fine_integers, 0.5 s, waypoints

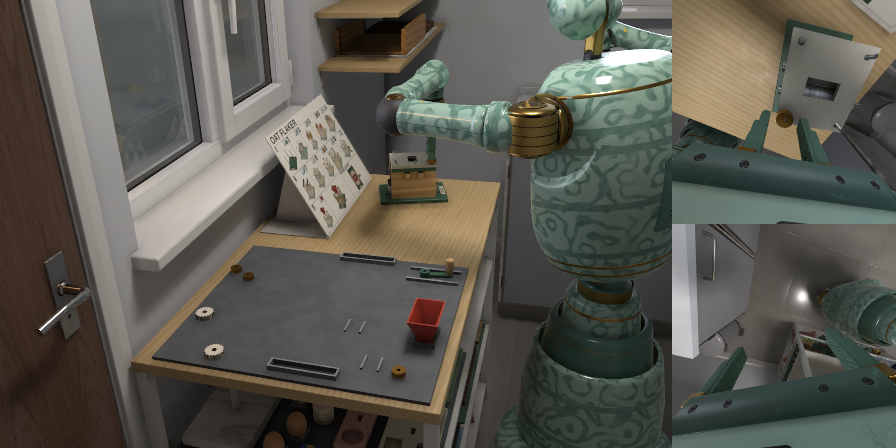R 324 -464 208, 1 0 -100, -86 50 0, 110. L 511 52 146, 0 0 -100, 71 -71 0, 38. Base. Camera -637 1408 772, 68 -59 -43, -67 -74 -5
32367,-46376,20844,-15598,27186,11,11000,51131,5171,14574,29007,12025,65,3833,0,0,0

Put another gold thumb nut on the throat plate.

32347,-46348,20862,-15599,27185,3,11000,51850,17492,14399,24631,18748,1729,3833,2,-6,-1
